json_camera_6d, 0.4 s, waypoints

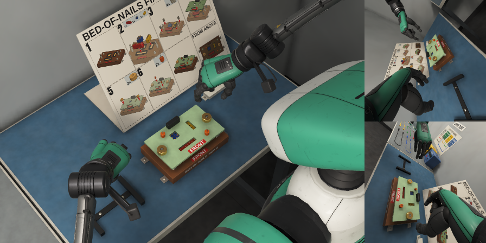R 74 -62 1308, -10 47 88, -98 12 -17, 32, tips 15 14 124, 15 79 125, 6 43 74, -10 40 66, -21 39 59. L -168 115 1192, -32 31 90, -55 71 -44, 46, tips 15 -17 124, 24 -78 126, 6 -78 126, -10 -40 66, -22 -39 60. Camera 1156, -1 -61 -80
{"right": {"position": [0.074, -0.062, 1.308], "rotation": [0.187, 0.872, -0.452, -0.977, 0.119, -0.174], "gripper": 0.032, "thumb": [0.015, 0.014, 0.124], "index": [0.015, 0.079, 0.125], "middle": [0.006, 0.043, 0.074], "ring": [-0.010, 0.040, 0.066], "little": [-0.021, 0.039, 0.059]}, "left": {"position": [-0.168, 0.115, 1.192], "rotation": [0.774, 0.630, 0.057, -0.547, 0.711, -0.442], "gripper": 0.046, "thumb": [0.015, -0.017, 0.124], "index": [0.024, -0.078, 0.126], "middle": [0.006, -0.078, 0.126], "ring": [-0.010, -0.040, 0.066], "little": [-0.022, -0.039, 0.060]}}

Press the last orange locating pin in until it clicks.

{"right": {"position": [0.086, -0.103, 1.312], "rotation": [0.279, 0.902, -0.330, -0.949, 0.208, -0.236], "gripper": 0.032, "thumb": [0.015, 0.014, 0.124], "index": [0.015, 0.079, 0.125], "middle": [0.006, 0.044, 0.073], "ring": [-0.010, 0.040, 0.066], "little": [-0.021, 0.039, 0.059]}, "left": {"position": [-0.168, 0.115, 1.191], "rotation": [0.774, 0.630, 0.057, -0.547, 0.711, -0.442], "gripper": 0.046, "thumb": [0.014, -0.016, 0.125], "index": [0.024, -0.078, 0.126], "middle": [0.006, -0.078, 0.126], "ring": [-0.010, -0.040, 0.065], "little": [-0.022, -0.039, 0.060]}}
